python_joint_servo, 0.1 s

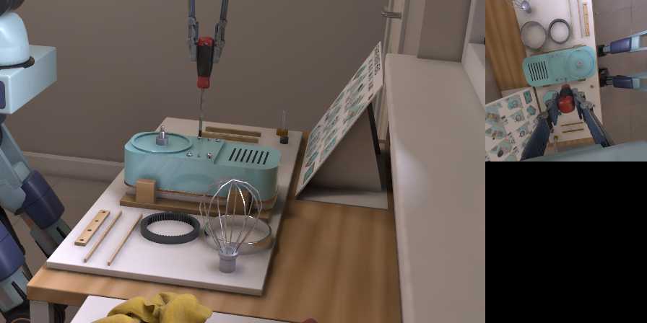R joints -1 14 -5 106 1 61 -98, 465 -26 1024, -1 0 -100, -100 -6 1, 31. Torso joints 329. Base. Camera 685 -1514 1366, -8 93 -35, 99 11 6
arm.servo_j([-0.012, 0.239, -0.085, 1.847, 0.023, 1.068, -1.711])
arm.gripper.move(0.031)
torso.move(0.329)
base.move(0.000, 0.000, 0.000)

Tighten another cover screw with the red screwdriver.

arm.servo_j([-0.030, 0.248, -0.111, 1.848, 0.034, 1.057, -1.514])
arm.gripper.move(0.022)
